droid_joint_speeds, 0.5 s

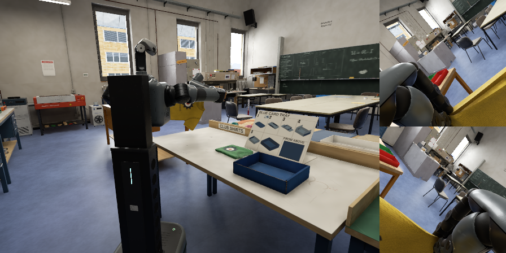R joints 63 60 -46 95 38 -61 54, 757 -230 1179, 41 -1 -91, 91 -3 41, 0, tips 14 37 124, 24 51 125, 6 54 126, -13 48 121. L joints 55 25 -18 88 16 -75 29, 761 152 1181, 41 -2 -91, -91 6 -42, 0, tips 13 -37 123, 24 -50 125, 6 -52 125, -13 -48 121. Torso joints 668. Base. Camera -1078 -511 1292, 96 20 -22, 20 -98 -2

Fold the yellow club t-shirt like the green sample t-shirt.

[0.01, -0.01, 0.00, -0.01, 0.00, 0.00, 0.00, 1.00, 0.000, 0.000, 0.000, 0.000, 0.000, 0.000, 0.000, 0.000, 0.000, 0.000, 0.000, 0.000, 0.00, 0.00, 0.00, -0.01, 0.00, 0.01, 0.00, 1.00, 0.000, 0.000, 0.000, 0.000, 0.000, 0.000, 0.000, 0.000, 0.000, 0.000, 0.000, 0.000, 0.000, 0.000, 0.000, -0.465]
